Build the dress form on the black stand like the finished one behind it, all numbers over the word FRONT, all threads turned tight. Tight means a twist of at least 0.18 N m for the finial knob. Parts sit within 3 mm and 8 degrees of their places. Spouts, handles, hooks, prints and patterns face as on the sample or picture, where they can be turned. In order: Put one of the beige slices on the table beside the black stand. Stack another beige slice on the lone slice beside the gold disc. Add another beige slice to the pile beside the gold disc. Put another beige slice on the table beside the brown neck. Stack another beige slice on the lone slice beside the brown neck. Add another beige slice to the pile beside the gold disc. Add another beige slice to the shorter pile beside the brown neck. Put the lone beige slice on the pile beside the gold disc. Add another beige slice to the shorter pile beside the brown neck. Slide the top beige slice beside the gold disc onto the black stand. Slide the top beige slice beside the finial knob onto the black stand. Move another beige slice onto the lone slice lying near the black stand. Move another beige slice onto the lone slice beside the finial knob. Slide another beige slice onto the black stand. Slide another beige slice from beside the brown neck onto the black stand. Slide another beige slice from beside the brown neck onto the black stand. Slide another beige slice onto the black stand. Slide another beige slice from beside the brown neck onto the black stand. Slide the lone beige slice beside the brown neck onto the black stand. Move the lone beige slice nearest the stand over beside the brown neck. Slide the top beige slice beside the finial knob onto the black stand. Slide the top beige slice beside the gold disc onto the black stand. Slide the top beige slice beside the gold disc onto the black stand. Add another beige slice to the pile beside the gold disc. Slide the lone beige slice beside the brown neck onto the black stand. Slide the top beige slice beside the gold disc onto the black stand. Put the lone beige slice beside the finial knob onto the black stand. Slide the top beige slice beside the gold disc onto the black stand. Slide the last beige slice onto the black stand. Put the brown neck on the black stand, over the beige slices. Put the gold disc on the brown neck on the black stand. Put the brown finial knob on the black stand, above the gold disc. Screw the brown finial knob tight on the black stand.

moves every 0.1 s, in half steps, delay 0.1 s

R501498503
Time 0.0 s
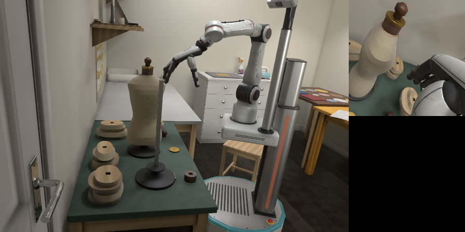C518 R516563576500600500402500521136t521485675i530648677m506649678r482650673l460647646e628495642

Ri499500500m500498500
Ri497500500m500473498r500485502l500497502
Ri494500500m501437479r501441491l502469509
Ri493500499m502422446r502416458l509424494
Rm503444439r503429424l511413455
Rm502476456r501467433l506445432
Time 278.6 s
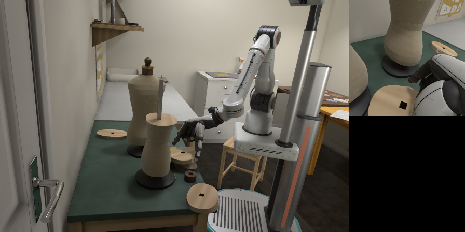C518 R525629522466590474436498576097t521484675i522642678m509562605r486557593l470556584e615499573

hold
R500512500t500502501i499501500
R500524500500498500500t500508502i499495500
R500528500t500511502i499491500
R502522501t500514501i500489500
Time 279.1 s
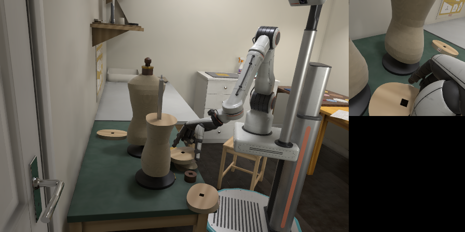C518 R525632521467591474435499576094t521486676i521641678m509562605r486557593l470556584e613500572

R501516503i500501500
R501510503t499503501i500494502
Rt499517504i501475503m500500496r500501497l501500497
Rt500533504i502456500r500500496
Rt501542503i503456499m500500495r500500496l501501496
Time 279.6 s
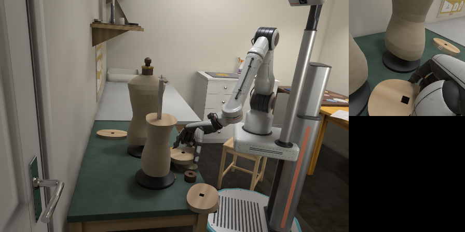C518 R525636522467591474435498576085t521493678i521636679m509562604r486557593l470556584e612501569

R500502500t501543503m500500495r500500496l501501496
R500498500r500500496
R502482501m500500496r500501496l500501497
R502458501500498500500m500500496r500501496l500501497
R503424497500492500500
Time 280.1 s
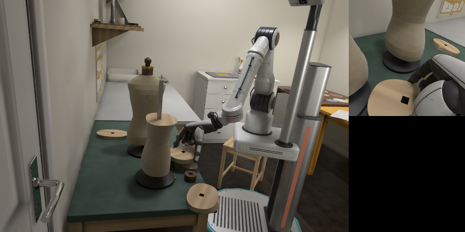C518 R525633521467591474435499576083t521493678i522633679m509562596r486557586l470557577e612501570

R504400495501486498500m500500496r500501496l500501497
R506388489501482498500t502542503m500501496l500501497
R509390488501478498500
R509390486501474498500i501458499m500502498r499502498l500501498
R507390486499474497500
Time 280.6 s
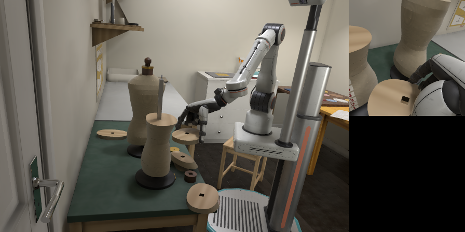C518 R527607519473591470424499564083t521493678i522633679m509563590r486558581l469559573e625495587

R506392485499476497500
R502390484500474500500
R496392482500472500500
R491394479500474500500
R481396476500474500500m500500499r500501499
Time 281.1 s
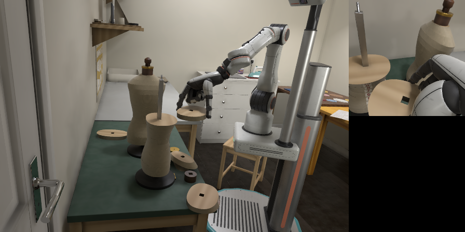C518 R528578513483592464410500544084t521493678i521633679m509564590r486560580l469560572e636495601

R476396474498474499500
R470398472497472501500
R468398471497472503500
R468400471499474504500
R466400470499472502500
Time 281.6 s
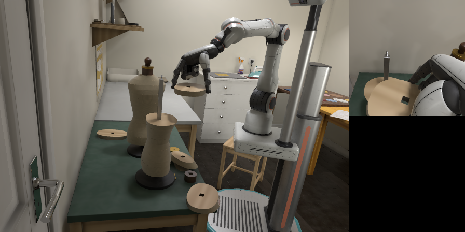C518 R521551505492591460402500521084t521493678i521633679m509564589r486561579l469560572e636495599

R457406467497470501500
R444416466495470502500
R427440462495470502500
R414464461497472501500
R424498469498478499500
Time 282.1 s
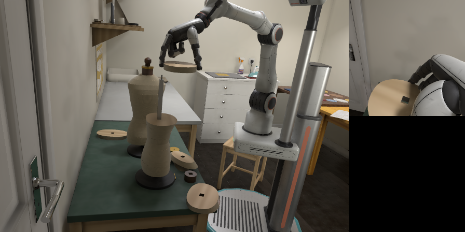C518 R506529494503591459400500493084t521493678i521633679m509564589r486561579l469560572e622495588

R446518480497486501500
R474524490497494501500
R492522499
R503514503497502501500
R503506503
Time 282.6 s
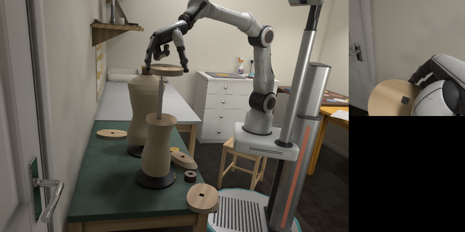C518 R496534490508591459401501483084t521493678i521633679m509564589r486561579l469560572e609499581

hold
hold
R498498499499500504500
R494502498497500507500
R496510499t500542503i503458499
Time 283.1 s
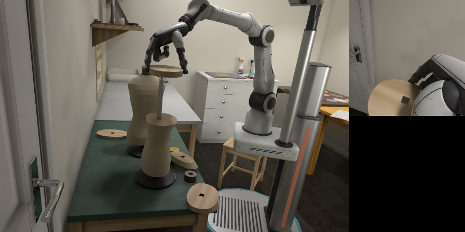C518 R496534489506591458401498484084t521493678i521633679m509564589r486561579l469560572e610498582

R499516502499500502500
R501520503
R501518503
R501516503
R501516503
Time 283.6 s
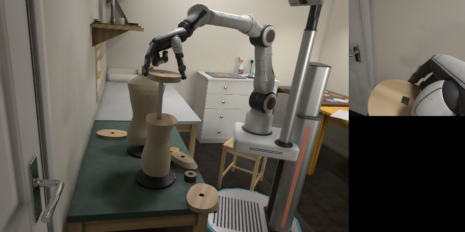C518 R495539489504590458401497483084t521493678i521633679m509564589r486561579l469560572e611498582

R503526503
R504542501
R502568501
R501592503
R501606503
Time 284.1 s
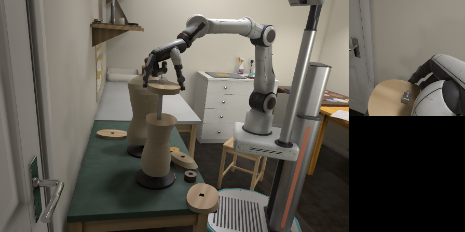C518 R495552489504591458401497483084t520493678i521633679m509564589r486561579l469560572e611498583

R501602503
R503586503
R503566503
R501542503
R502526501t502541503
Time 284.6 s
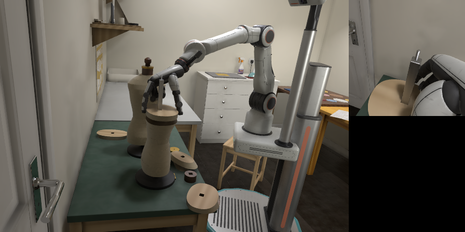C518 R495576489504590458401497483084t520493678i521633679m509564589r486561579l469560572e610498582

R502512501
R503506503
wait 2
R502500501
hold
Rt500531504i502468501
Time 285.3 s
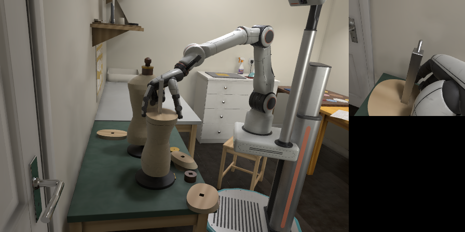C518 R495579489505591458401497484084t522493678i521633679m509564589r486561579l469560572e609499581

Rt500510502i500489501
R502500501497500501500t500499500i500501500
hold
R501500503496500500500t500499500i500501501
R501498503t500499500i500501501
R500492504496500500500t500497499i501505499m500499503r500499502l500499502
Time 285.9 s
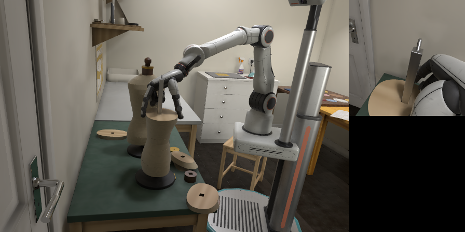C518 R495579489505590456401497484090t522490677i521637679m509564589r486561579l469560572e609499581

R502474507t500496499i501509498m500499508r500496505
R495456513t500496499i501510498m500497511r500497508l501497507
R465446525503502499500i500505499m500498510r500499506l502496506
R430452538504504495500t499500500m500500508r500500504l501498507
R405468541505504493500t500501500m500501505r500500503l501499505
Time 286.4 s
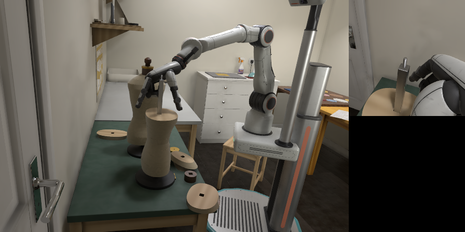C518 R490570493505589456401498485097t522485676i521647677m509561601r486558587l470555579e609499582

R397482542505504493500r500500503l500501504
R399490541507506494500m500500502r500500503l501500503
R400490544506506496500r500500503
R401492548503506497500r500500503
R403496553501506498500
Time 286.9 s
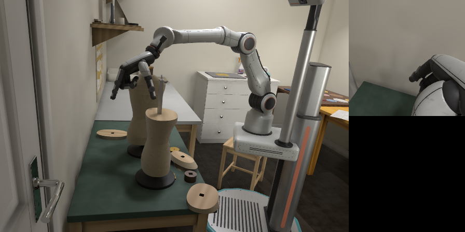C518 R465567503510591460401505488097t522486676i521647677m509562605r486557592l470555584e587508577

R407502559501508498500
R412510565500508500500
R420524570498506499500
R431536575498506499500
R443548579498506499500
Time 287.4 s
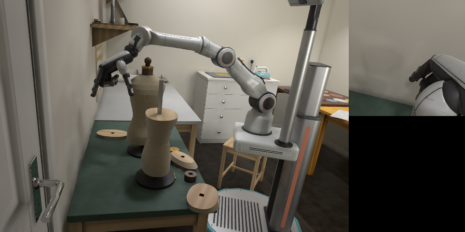C518 R440570519511591460401509494097t522486676i521647677m509562605r486557593l470555584e565527578

R455554579500506500500
R467562584
R477566585502504501500
R487566587504502501500
R491566586506502502500
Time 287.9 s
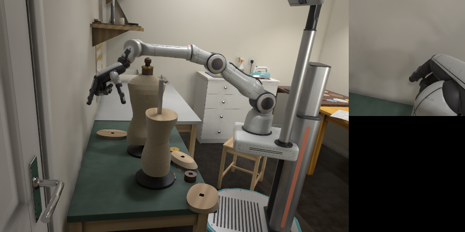C518 R428588543510591460401511498097t522486676i521647677m509562605r486557593l470555584e557536586

R496566586507502503500
R497568587507500503500
R499568583509500505500
R497572582511500506500
R497574578511500506500
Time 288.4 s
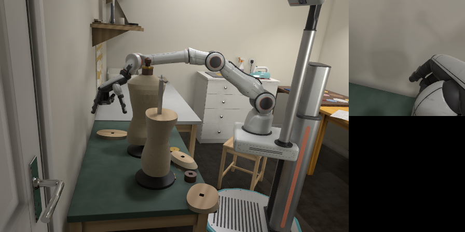C518 R426605564508594466400508498097t522486676i521647677m509562605r486557593l470555584e557535594

R499578577512502507500
R503584572512502507500
R505582562512500509500
R505574549511500506500
R504558529507502505500
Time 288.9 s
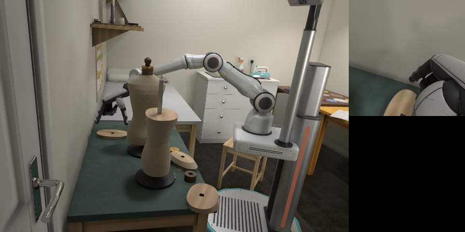C518 R426629586502597476400502499097t522486676i521647677m509562605r486557593l470555584e556536600

R503540514505502504500
R504528506
R501510503
hold
hold
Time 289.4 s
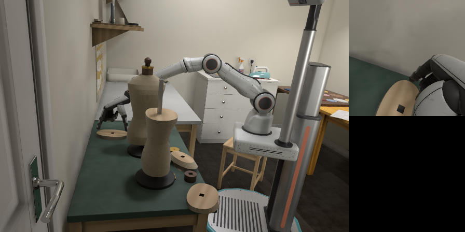C518 R426638589500598479400500500097t522486676i521647677m509562605r486557593l470555584e555538601

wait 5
Rt500498500i500503499m499500501
Rt500489496i502514494m499503513r499500508l500500502
Rt500476488i505524486m497536544r497515540l501499521
Rt502468479i507532475m497591550r494563563l495529557
Rt501473480i506525479m498607530r494613544l488589554
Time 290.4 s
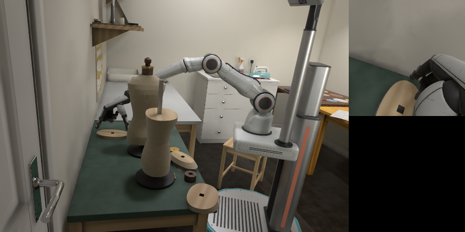C518 R426638589500598479400500500107t522480674i522653675m508563614r486557599l470555586e555538601

Rt498484486i504513487m500582501r497610509l484618513
Rt499489490i502506493r502567486l486592477
Rt499497495i501503495m500517492r503523489l497541470
Rt500499497i500502496r502508495l501512486
R503506499t500505502i500491509m500498505r501496506l506495505
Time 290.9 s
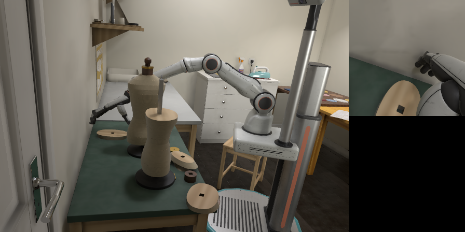C518 R426638589500598479400500500136t522448651i530684649m506679652r482682645l453675622e555538601

R503522497t500509508i500488513m500489512r500490512l504494506
R503534497t500512512i500488512m500488512r500488512l502494506
R502534501t500506507i500498500m500499500r500494506l501500500
R502526501t500513508i500492503m500496501r500496503l500501499
R504516501t500502501i500498502m500498502l500501499
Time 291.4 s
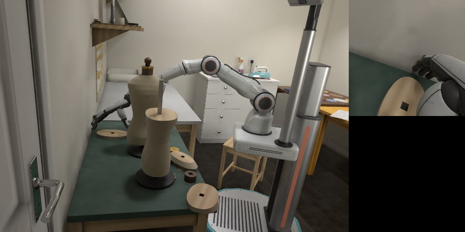C518 R426644588501598479400501500136t521459660i530672660m506673661r482673656l460667631e554541601

R502508501t500506503i500496503m500497502
Rt501514507i500492504m500495502
Rt500496498i500501500m500499501
Rt500497498i500501500m500500501r500498502l500498502
Rt499492496r500499501l500501499
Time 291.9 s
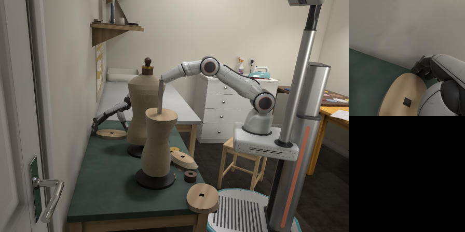C518 R426647588500598479400500500136t522471667i530665663m506669662r482671658l460666631e553542601

Rt500501501i500498501m500499501r500495504l500496503
Rt500503501i500498503m500497504r500495504l500494505
Rt500508504i500492507m500491508r500490507l500490508
Rt500511507i500491508m500489509r500488508l499489508
Rt500510507i500494505m500488509r500488508l499490507
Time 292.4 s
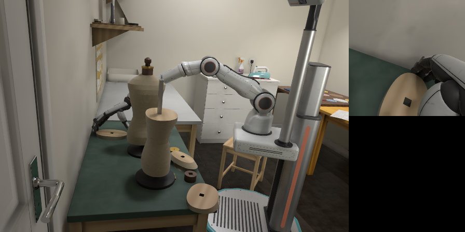C518 R426647588500598479400500500136t521466664i530667664m506669665r482666662l461658638e553542601

Rt501504503i500500499m500495503l499496502
Rt500509501i500492502m500498498r500501499l500506496
Rt500524505i499484505m500494498
Rt500534507i499478507m500491500
Rt500531507i499476507m500488502
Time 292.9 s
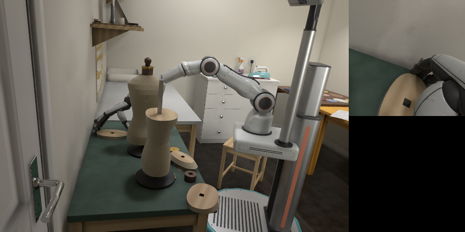C518 R426647588500598479400500500136t522474669i530663668m506662670r482656669l460653642e553542601

Rt499534506i499470510m501482505r500496503l500496502
Rt499533506
hold
hold
hold
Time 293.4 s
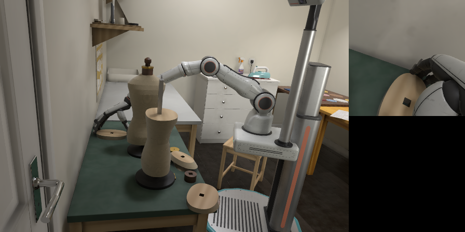C518 R426647588500598479400500500136t522475669i531663669m506662671r483654671l460650643e553542601

hold
hold
Rt498534506
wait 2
R504480501
R510458502
R531432509499502497500
